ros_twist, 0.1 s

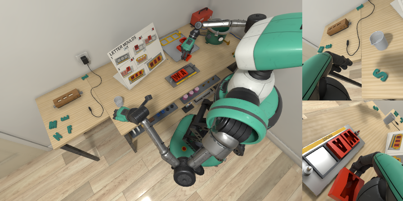R 405 -349 878, 0 -1 -100, 16 99 -1, 54, tips 16 12 125, 24 81 125, 6 81 125, -10 43 56, -22 41 51. L 469 332 971, 0 0 -100, -100 0 0, 96, tips 15 12 123, 21 -106 124, 4 -106 125, -13 -107 122, -28 -104 102. Base. Camera 199 521 1713, 25 -41 -88, -86 -51 -1

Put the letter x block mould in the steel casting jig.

right_twist: {linear: {x: -0.071, y: 0.065, z: 0.000}, angular: {x: 0.05, y: -0.04, z: 1.33}}
right_gripper: {position: 0.039}
right_thumb: {thumb_x: 0.000, thumb_y: 0.000, thumb_z: 0.000}
right_index: {index_x: 0.000, index_y: 0.000, index_z: 0.000}
right_middle: {middle_x: 0.000, middle_y: 0.000, middle_z: 0.000}
right_ring: {ring_x: 0.000, ring_y: 0.000, ring_z: 0.000}
right_little: {little_x: 0.000, little_y: 0.000, little_z: 0.000}
left_twist: {linear: {x: 0.000, y: 0.000, z: 0.000}, angular: {x: 0.00, y: 0.00, z: 0.00}}
left_gripper: {position: 0.096}
left_thumb: {thumb_x: 0.000, thumb_y: 0.000, thumb_z: 0.000}
left_index: {index_x: 0.000, index_y: 0.000, index_z: 0.000}
left_middle: {middle_x: 0.000, middle_y: 0.000, middle_z: 0.000}
left_ring: {ring_x: 0.000, ring_y: 0.000, ring_z: 0.000}
left_little: {little_x: 0.000, little_y: 0.000, little_z: 0.000}
cmd_vel: {linear: {x: 0.000, y: 0.000}, angular: {z: 0.00}}
